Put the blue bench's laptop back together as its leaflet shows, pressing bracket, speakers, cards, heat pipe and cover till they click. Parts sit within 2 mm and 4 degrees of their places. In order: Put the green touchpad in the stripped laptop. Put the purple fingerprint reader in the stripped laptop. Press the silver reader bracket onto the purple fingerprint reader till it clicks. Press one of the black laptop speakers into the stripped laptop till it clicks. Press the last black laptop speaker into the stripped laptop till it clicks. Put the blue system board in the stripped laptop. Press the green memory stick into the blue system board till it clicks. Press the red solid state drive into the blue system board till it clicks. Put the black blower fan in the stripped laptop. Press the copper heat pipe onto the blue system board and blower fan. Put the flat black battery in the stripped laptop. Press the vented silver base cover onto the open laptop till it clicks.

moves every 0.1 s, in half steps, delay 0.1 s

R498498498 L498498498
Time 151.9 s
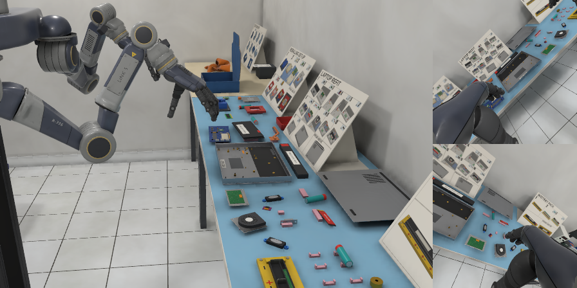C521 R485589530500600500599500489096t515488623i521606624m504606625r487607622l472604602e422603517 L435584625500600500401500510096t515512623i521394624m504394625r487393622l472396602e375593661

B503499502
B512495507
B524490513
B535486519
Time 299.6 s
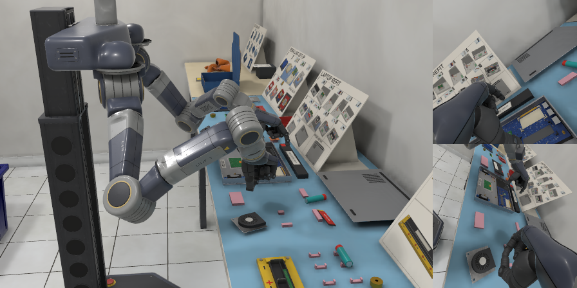C521 R524629499500600500542500591000t517541606i520550607m507545563r490543556l478542551e452618467 L547633592521598502403521491047t515497624i515412623m506456574r490460566l479461559e471629647

L479500601500500504500t501489484i501511487
L479498601t501489488i501510493
L479498601500498502500t501487493i501510498
L477498603500498504500i501511500e443512525
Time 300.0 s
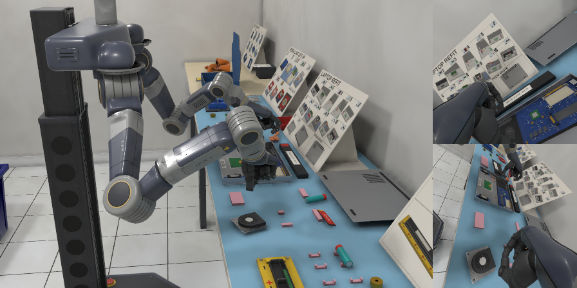C521 R524629499500600500542500591000t517541606i520550607m507545563r490543556l478542551e452618467 L543633611519598501402519491029t517484609i517425608m506456574r490460566l479461559e461633654

L477500603t501490499i500505500e449508523
L479500601i501504500
L479498601500500502500i500501500
L477498601500498504500t499504499i501506498m500500499r500500499
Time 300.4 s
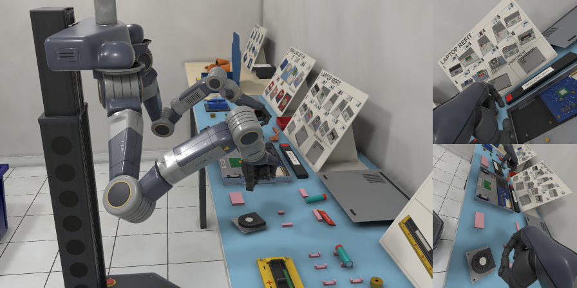C521 R524629499500600500542500591000t517541606i520550607m507545563r490543556l478542551e452618467 L538633637518598501402518490011t518471606i518435608m506457574r490460566l479461559e446636658

L477500601500498504500t500502500i500501500m499500500r500500501
L479500601t500500499i500502499m499500500r499500500e473494521
L479498601500500502500t501492498i501505498m500500498r500500498l500499498
L479498603500498504500t500499500i500500501m501500500r500500499l500500501
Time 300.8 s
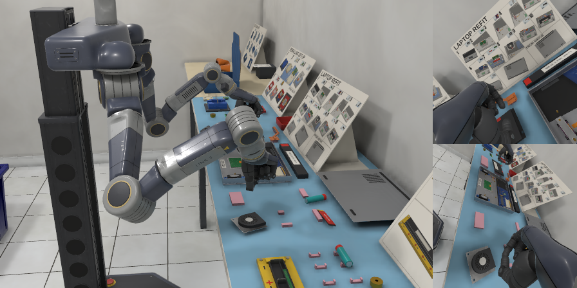C521 R524629499500600500542500591000t517541606i520550607m507545563r490543556l478542551e452618467 L533633660515599502402515489010t517472606i518437607m506457574r490460566l479461559e439636662

L479500601t500497499i500503499m500500499r500500499l500500499
L477500601500500502500t500501502i499497502m500500502r500500501l500500501
L477500601500500502500r500500501e486480535
L477498601500498502500
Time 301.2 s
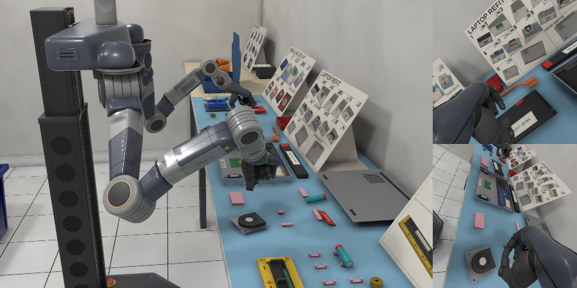C521 R524629499500600500542500591000t517541606i520550607m507545563r490543556l478542551e452618467 L529633680513599502401513489006t518469605i518439607m506457573r490460565l479461559e437634666

L477498601500498502500
L479498599500500504500
L479498601
L479500601500498502500
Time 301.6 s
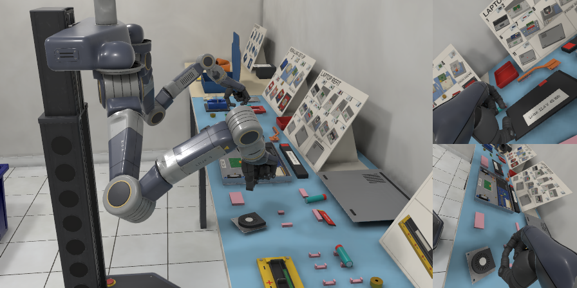C521 R524629499500600500542500591000t517541606i520550607m507545563r490543556l478542551e452618467 L524633705510599501401510489008t518469607i518437608m506457574r490460566l478461559e435627676

L477500601500498502500e498462538
L477498599500498502500e500458540
L477498599500498502500e506458538
L479500597e512454537
